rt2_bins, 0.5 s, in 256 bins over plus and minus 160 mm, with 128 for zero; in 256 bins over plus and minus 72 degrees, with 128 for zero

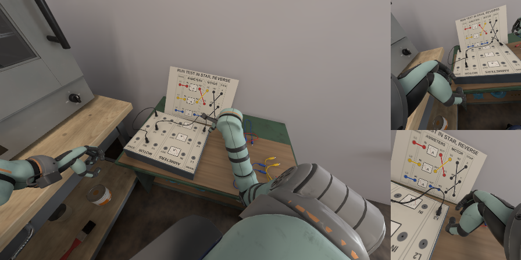R 420 -390 160, 32 17 -93, 45 -89 -1, 11, tips 14 22 91, 15 56 91, 5 37 62. L 430 47 225, -20 -43 -88, -91 42 0, 11, tips 14 -22 90, 14 -57 92, 6 -36 62. Base. Head -36 41. Camera 141 -50 613, 50 -44 -75, -57 -81 9

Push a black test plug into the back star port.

0 139 125 128 126 132 85 219 128 128 128 128 128 128 128 128 128 128 128 128 128 128 128 219 128 128 128 128 128 128 128 128 128 128 128 128 128 128
